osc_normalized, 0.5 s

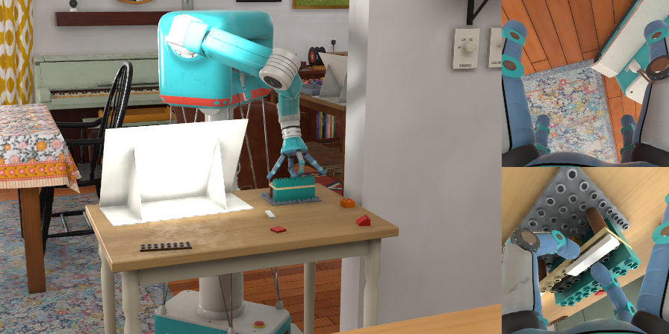R 333 -103 801, 28 -30 -91, 63 -66 41, 20, tips 0 -16 111, 91 0 113, 0 17 111, -94 0 111. L -131 349 475, 7 -3 -100, 97 -22 8, 126, tips 0 73 123, 73 0 123, 0 -73 123, -73 0 123. Base. Camera 1118 -2085 1339, -42 88 -23, 90 43 0

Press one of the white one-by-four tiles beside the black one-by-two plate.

[-0.002, -0.002, -0.111, 0.000, 0.000, 0.000, 0.68, 0.000, 0.000, 0.000, 0.028, 0.000, -0.030, 0.000, 0.000, 0.000, -0.003, 0.000, -0.004, 0.000, 0.000, 0.000, 0.000, 0.000, 0.000, -1.00, 0.000, 0.000, 0.000, 0.000, 0.000, 0.000, 0.000, 0.000, 0.000, 0.000, 0.000, 0.000, 0.000, 0.000, 0.000]
